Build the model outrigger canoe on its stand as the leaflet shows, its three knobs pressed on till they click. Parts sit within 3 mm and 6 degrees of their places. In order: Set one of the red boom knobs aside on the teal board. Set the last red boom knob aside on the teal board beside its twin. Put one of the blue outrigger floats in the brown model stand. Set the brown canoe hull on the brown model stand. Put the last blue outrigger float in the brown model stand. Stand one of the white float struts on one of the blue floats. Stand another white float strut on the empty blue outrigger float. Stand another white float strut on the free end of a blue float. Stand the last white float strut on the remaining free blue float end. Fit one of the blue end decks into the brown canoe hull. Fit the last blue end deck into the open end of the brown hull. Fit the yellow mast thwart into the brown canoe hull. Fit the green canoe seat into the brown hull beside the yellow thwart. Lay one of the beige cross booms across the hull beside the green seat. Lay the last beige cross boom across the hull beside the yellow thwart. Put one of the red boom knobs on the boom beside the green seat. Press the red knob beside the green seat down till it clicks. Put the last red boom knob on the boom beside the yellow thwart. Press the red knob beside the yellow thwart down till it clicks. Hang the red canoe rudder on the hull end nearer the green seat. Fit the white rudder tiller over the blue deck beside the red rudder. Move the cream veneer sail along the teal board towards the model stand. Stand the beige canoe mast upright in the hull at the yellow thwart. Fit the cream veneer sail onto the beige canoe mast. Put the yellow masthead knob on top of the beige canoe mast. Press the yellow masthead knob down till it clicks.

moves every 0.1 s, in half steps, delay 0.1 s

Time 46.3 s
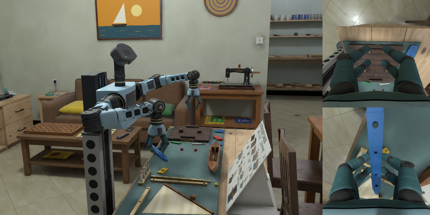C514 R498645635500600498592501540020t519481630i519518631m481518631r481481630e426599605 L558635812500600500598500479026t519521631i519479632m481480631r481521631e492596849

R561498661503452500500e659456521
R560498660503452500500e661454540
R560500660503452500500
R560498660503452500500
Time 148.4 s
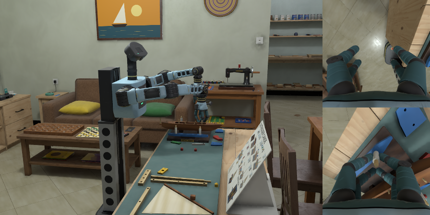C514 R569655793500600499553499415008t519488630i519512631m481506628r481493628e515592739 L571634868500600500480500402074t519545631i519455631m481455631r481545631e507596908

hold
hold
Rt500506498i500490496m500496498r500504498
Rt500502500i500497499m500499500r500501500
Rt500499500i500501500m500501500r500499500
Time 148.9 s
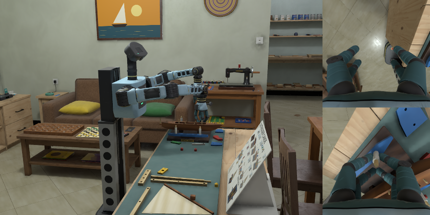C514 R569655793500600499553499415008t519488631i519512631m481506628r481493628e515593739 L571634868500600500480500402074t519545631i519455631m481455631r481545631e507596908

Rt500497500i500503500m500503500r500497500
Rt500495500i500505500m500505500r500495500
hold
Rm500507501r500495501
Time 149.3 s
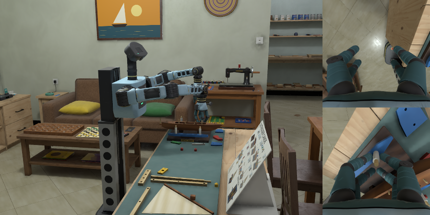C514 R569655793500600499553499415016t519484631i519516631m481509628r481490628e515593739 L571634868500600500480500402074t519545631i519455631m481455631r481545631e507596908

Ri500502500m500507502r500495502
Rt500499500m500507502r500495502
Ri500501500r500495502
Ri500501500m500503501
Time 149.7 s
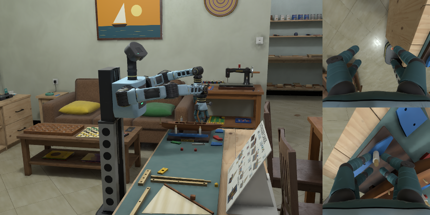C514 R569655793500600499553499415020t519482631i519518631m481517630r481484630e515593739 L571634868500600500480500402074t519545631i519455631m481455631r481545631e507596908

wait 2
R497468497t500488500i500512500m500513500r500488500
R498434494t500480500i500520500m500521500r500479500
R501396476500506500500
R505382449500514500500e491442474
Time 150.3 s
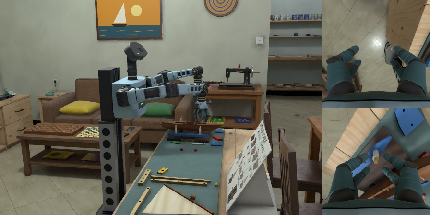C514 R569651793500600499553499415039t519472631i519527631m481527631r481474631e515591739 L571634868500600500480500402074t519545631i519455631m481455631r481545631e507596908

R514406406502528499500
R521446370502538499500
R525486343500548500500t500499500
R527510334500552500500e487500398
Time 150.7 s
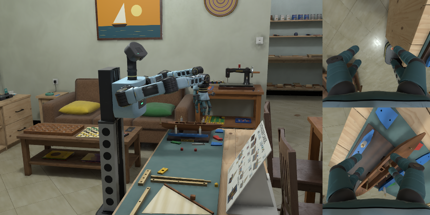C514 R571636781500600499542499409060t519462631i519538631m481538631r481461631e514583729 L571634868500600499480499402074t519545631i519455631m481455631r481545631e507596907

R528522331500556500500e480504403
R526524332500558500500
R526526332500558500500
R527530336500556500500
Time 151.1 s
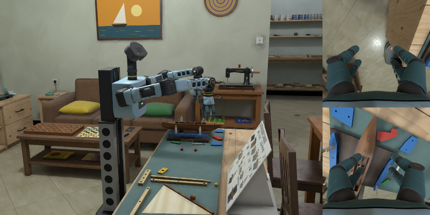C514 R576638754500600500512500401061t519461631i519538631m481539631r481461631e511583712 L571634868500600499480500402074t519545631i519455631m481455631r481545631e507596908

R524546355500548500500
R518562382500540500500
R511574422500528500500
R505574455499520498500e504532492
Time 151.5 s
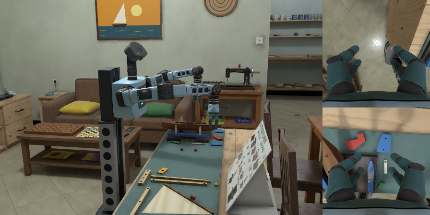C514 R580645729500600501483501401061t519461631i519538631m481539631r481461631e508588702 L571634868500600500480500402074t519545631i519455631m481455631r481545631e507596908

R499560480499512498500e504520499
R499542493e505516503
R497524497
hold
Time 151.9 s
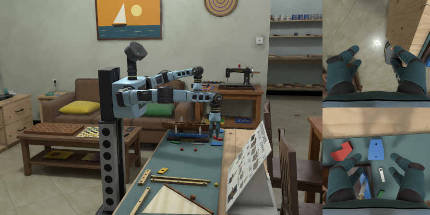C514 R581656724500600500474500403061t519461631i519538631m481539631r481461631e507592701 L571634868500600499480500402074t519545631i519455631m481455631r481545631e507596908

R497502500500500500500
hold
hold
hold
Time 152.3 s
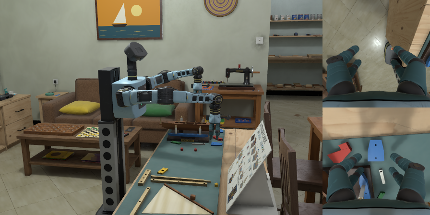C514 R581657724500600500474500404061t519461631i519538631m481539631r481461631e508593701 L571634868500600500480500402074t519545631i519455631m481455631r481545631e507596908

hold
R497522500
R497542500500502500500
R497556500
R497556500
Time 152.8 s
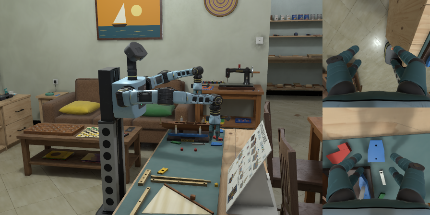C514 R581660724500600500473500404061t519461631i519538631m481539631r481461631e508594701 L571634868500600500480500402074t519545631i519455631m481455631r481545631e507596908

R499544498
R497530500
R497516500
hold
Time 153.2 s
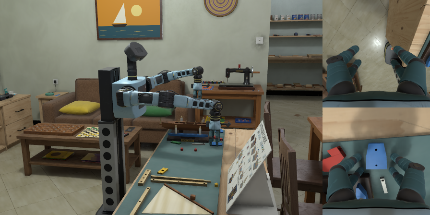C514 R581668724500600500473500404061t519461631i519538631m481539631r481461631e509598702 L571634868500600500480500402074t519545631i519455631m481455631r481545631e507596908

R497502497
R497502497
hold
Ri500501500
Rt500512500i500488500m500488500r500512500
hold
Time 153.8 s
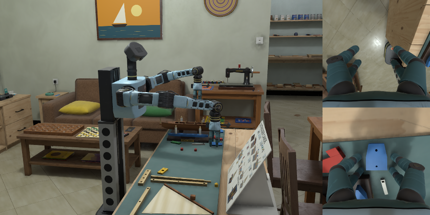C514 R581669724500600500473500404061t519461631i519539631m481539631r481461631e509598702 L571634868500600499480500402074t519545631i519455631m481455631r481545631e507596908

Rt500512500r500512500
Rt500500499i500497499m500496499r500504499
Rt500500499i500497499m500493499r500507499
hold
hold
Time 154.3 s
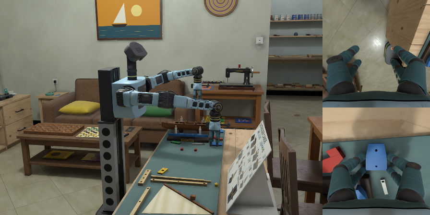C514 R581669724500600500473500404044t519470631i519530631m481533631r481467631e509598702 L571634868500600499480500402074t519545631i519455631m481455631r481545631e507596908

hold
hold
hold
hold
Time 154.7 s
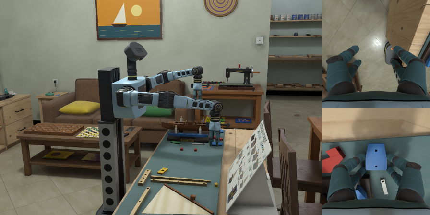C514 R581669724500600500473500404043t519470630i519530631m481533631r481467631e509599702 L571634868500600499480500402074t519545631i519455631m481455631r481545631e507596908

hold
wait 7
R497482500
R498460501
R497434513e501466504
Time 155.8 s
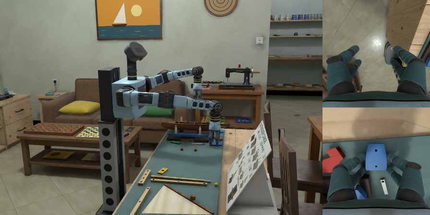C514 R581668724500600500473500404043t519470630i519530631m481533631r481467631e509598702 L571634868500600500480500402074t519545631i519455631m481455631r481545631e507596908

R493418529e503458510
R490408567500498500500e506452526
R489406601500496500500
R489404630500494500500
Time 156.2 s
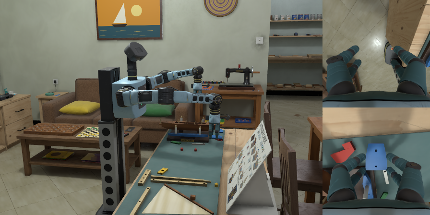C514 R581657728500600500473500404043t519470630i519530631m481533631r481467631e508592703 L571634868500600500480500402074t519545631i519455631m481455631r481545631e507596908

R488404638500494500500
R487410637500494500500
R485422628
R488460603e512484575
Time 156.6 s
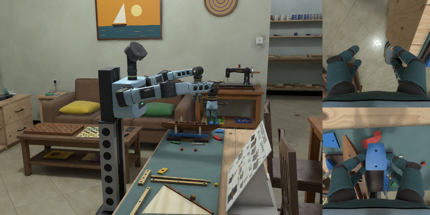C514 R580641750500600500476500403043t519470630i519530631m481533631r481467631e512585714 L571634868500600500480500402074t519545631i519455631m481455631r481545631e507596908

R491502574501498502500
R494528543
R495532519
R495522504
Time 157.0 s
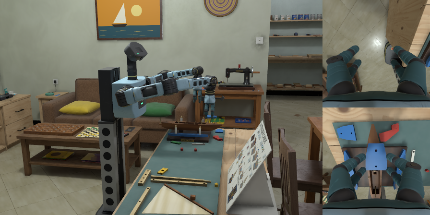C514 R579638765500600500478500403043t519470630i519530631m481533631r481467631e514584724 L571634868500600500480500402074t519545631i519455631m481455631r481545631e507596908

hold
hold
R499500498
R499500498
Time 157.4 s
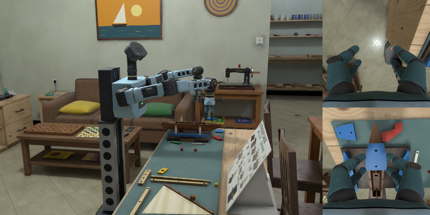C514 R579641765500600500478500403043t519470630i519530631m481533631r481467631e514585724 L571634868500600500480500402074t519545631i519455631m481455631r481545631e507596908

hold
hold
R497508500502498499500
R497518500
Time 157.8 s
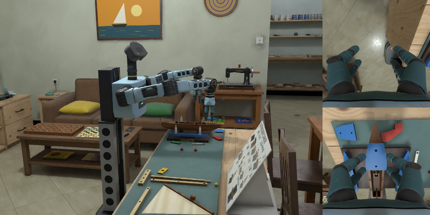C514 R579641765500600500478500403043t519470630i519530631m481533631r481467631e514585724 L571634868500600500480500402074t519545631i519455631m481455631r481545631e507596908

R497522500
R499518498
hold
hold
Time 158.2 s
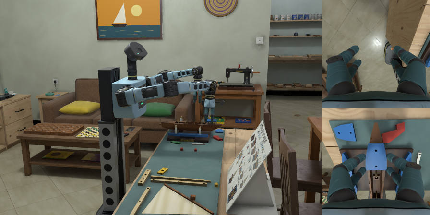C514 R579644766500600501478501402043t519470630i519530631m481533631r481467631e514587723 L571634868500600500480500402074t519545631i519455631m481455631r481545631e507596908

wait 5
R496500498
R494502499
R494504499
R496508498
R496510498
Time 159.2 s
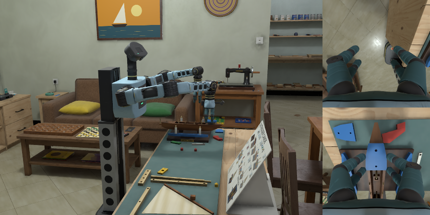C514 R579645766500600501479501402043t519470630i519530631m481533631r481467631e514587723 L571634868500600500480500402074t519545631i519455631m481455631r481545631e507596908

R497510497
R496510498
R496510498
R496508498
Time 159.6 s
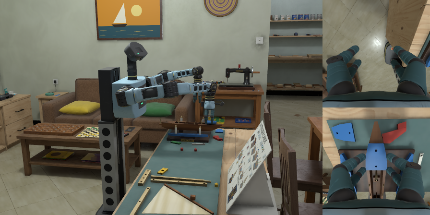C514 R579647766500600501479501402043t519470630i519530630m481533631r481467631e514588723 L571634868500600500480500402074t519545631i519455631m481455631r481545631e507596908

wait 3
Ri500498500m500495499r500505499
Rt500501500i500499500m500498500r500502500
Rt500499500i500501500m500501500r500499500
Rt500496500i500503500m500503500r500497500
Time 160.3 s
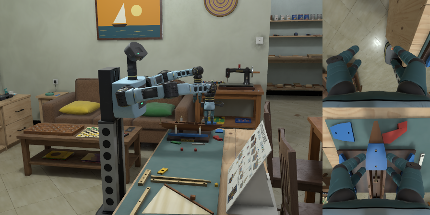C514 R579648766500600501479501402043t519470630i519530631m481533631r481466631e514589723 L571634868500600500480500402074t519545631i519455631m481455631r481545631e507596908

Rt500494500i500506500m500505500r500495500
Rt500493500i500508500m500506500r500494500
Rm500504500r500497500
Rm500502500
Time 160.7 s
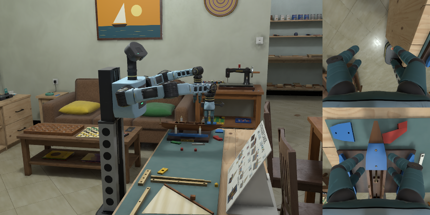C514 R579648766500600501479501402053t519465630i519534631m481537631r481462631e514589723 L571634868500600500480500402074t519545631i519455631m481455631r481545631e507596908

hold
Rt500499501
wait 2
R496468495 L508506468
R493438488500498500500 L518514434
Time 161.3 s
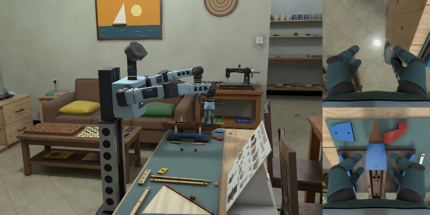C514 R579648766500600501479501402061t519461631i519538631m481539631r481461631e514589723 L571634868500600500480500402074t519545631i519455631m481455631r481545631e507596908

R472426453500490500500e481456451 L531526392
R449434412500482500500e465454402 L541534364
R429458377500474500500e447464365 L545538345500502500500
R417478359501468502500e434482355 L547540336
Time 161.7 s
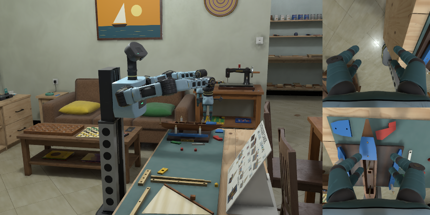C514 R574637758501600500484500401061t519461631i519538631m481539631r481461631e512583716 L577639851500600500480500402074t519545631i519455631m481455631r481545631e517595901

R410490351501460502500e420494357 L549540334
R409496350500456503500e407502367 L549540334
R409498350498452501500 L548540337
R408500348498450501500 L547540339
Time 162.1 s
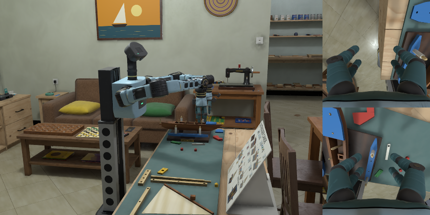C514 R560635734501600501506501400061t519461631i519538631m481539631r481461631e499580692 L585646824499600500479500402074t519545631i519455631m481455631r481545631e532596883

R408500348498448501500 L544538348500502497500
R409500350500448503500 L542534361
R409500350500446503500 L533532385
R409500350498446501500e379530443 L525530410
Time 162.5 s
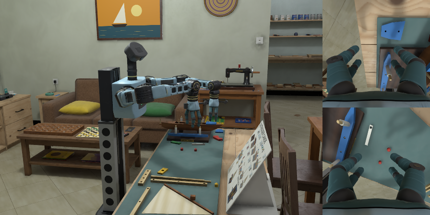C514 R545635709501600501535501406061t519461631i519538631m481539631r481461631e479584674 L592652799499600501478501402074t519545631i519455631m481455631r481545631e540598859

R410500351498446501500 L517528445
R410498351497446503500 L509524472497500497500
R412498353497448503500 L504518492
R412498353497450503500
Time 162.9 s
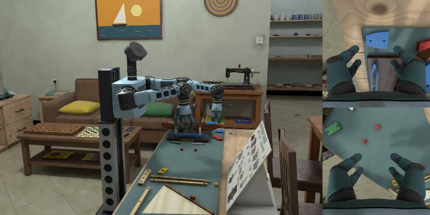C514 R531635685501600501561500421061t519461631i519538631m481539631r481461631e459590666 L595657790499600501478500402074t519545631i519455631m481455631r481545631e541600845

R412500353498452501500
R412500353498456501500
R416500362498462501500
R423500377497470503500
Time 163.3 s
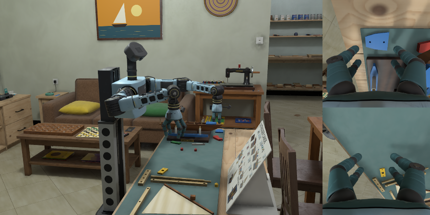C514 R517635661501600502580500440061t519461631i519538631m481539631r481461631e443597665 L595657790500600500478500402074t519545631i519455631m481455631r481545631e541601845

R437500397497476503500
R448500416497482503500
R462498441
R473498460497494500500
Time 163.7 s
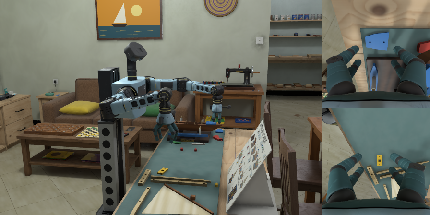C514 R506635644500600501587500451061t519461631i519538631m481539631r481461631e436600665 L595657790500600500478500402074t519545631i519455631m481455631r481545631e541601845

hold
hold
R496498498498498501500
hold
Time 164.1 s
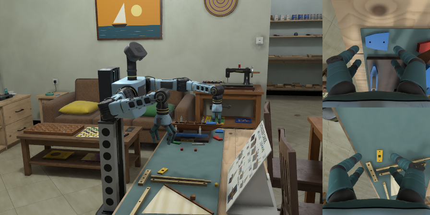C514 R504635640501600501588500453061t519461631i519538631m481539631r481461631e434600666 L595657790500600500478500402074t519545631i519455631m481455631r481545631e541601845

hold
R498498501500500500500
hold
L497510503
L497532500
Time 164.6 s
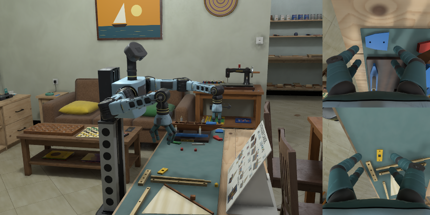C514 R504635640500600501588500453061t519461631i519538631m481539631r481461631e434600666 L595657790500600500478500402074t519545631i519455631m481455631r481545631e541601845

L497550500
L497556500
L498548501
L497536503
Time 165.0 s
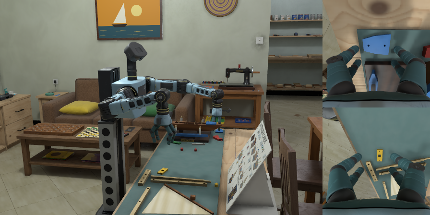C514 R504635640500600501588500453061t519461631i519538631m481539631r481461631e434600666 L595665789500600500479500402074t519545631i519455631m481455631r481545631e541604844

L497522503
hold
hold
hold
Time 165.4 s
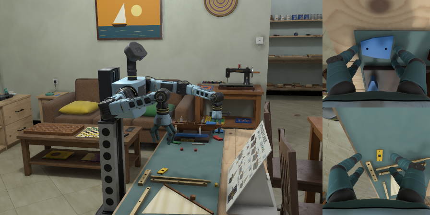C514 R504635640500600501588500453061t519461631i519538631m481539631r481461631e434600666 L595669789500600500478500402074t519545631i519455631m481455631r481545631e541606844

hold
L498502501t500494500i500510500m500510500r500495500
hold
Lm500505500r500495500
Lt500494500i500499499m500499499r500494500
R500500503 Lt500495500r500495500
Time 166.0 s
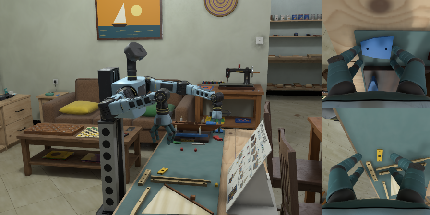C514 R504635640500600501588500453061t519461631i519538631m481539631r481461631e434600666 L595669789500600500478500402065t519540631i519459632m481459631r481542631e541606844

Lt500495501i500498500m500499500r500494501
L498502504t500499500i500503500m500503500r500498500
Lt500497500i500507500m500507500r500495500
hold
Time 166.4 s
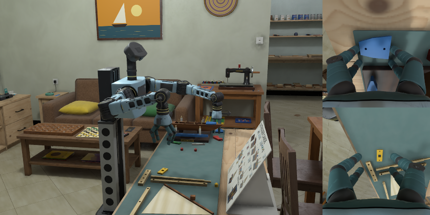C514 R504635640500600501588500453061t519461631i519538631m481539631r481461631e434600666 L595669789500600499478499402064t519537631i519457631m481458631r481537631e541606844

Lt500496500
R498498501 Lt500495500i500507500r500497500
Li500508500
Lm500503500
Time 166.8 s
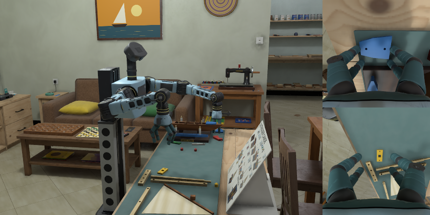C514 R504635640500600501588500453061t519461631i519538631m481539631r481461631e434600666 L595669789500600500478500402062t519536631i519459631m481464631r481534631e541606844

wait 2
L498484504
L497464503
L497436503500498500500i500507500r500498500
L490416500500496500500
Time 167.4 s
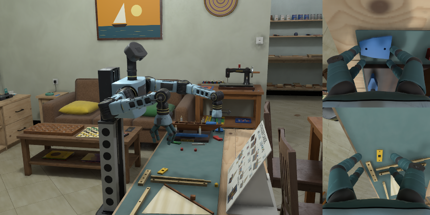C514 R504635640500600501588500453061t519461631i519538631m481539631r481461631e434600666 L595666789500600500478500402061t519536631i519459631m481466631r481533631e541605844

L473392499500482500500
L450376492500464500500
L416382486500446500500
L387402481500432500500
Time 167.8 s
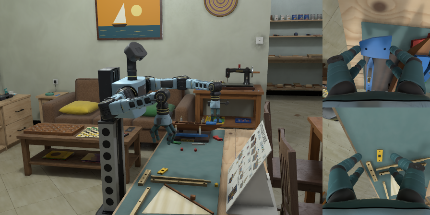C514 R504635640500600501588500453061t519461631i519538631m481539631r481461631e434600666 L590648788501600500490500400061t519536631i519459631m481466631r481532631e541598847

L366432477501424502500
L355456476500418503500
L353472475500414503500
L353480475500414503500
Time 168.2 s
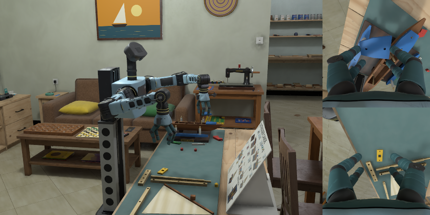C514 R504635640500600501588500453061t519461631i519538631m481539631r481461631e434600666 L569637785501600500532499405061t519536631i519459631m481466631r481532631e540592855

L353482475500414503500
L352484476500414503500
L348484474500414503500
L345484474500416503500e498468468
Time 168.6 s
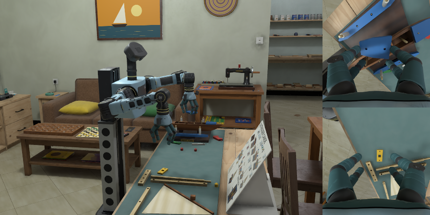C514 R504635640500600501588500453061t519461631i519538631m481539631r481461631e434600666 L545634780502600500573499432061t519536631i519459631m481466631r481532631e540590857

L349490473500424503500
L362502476500436503500
L394524483500452503500
L430544490500466503500
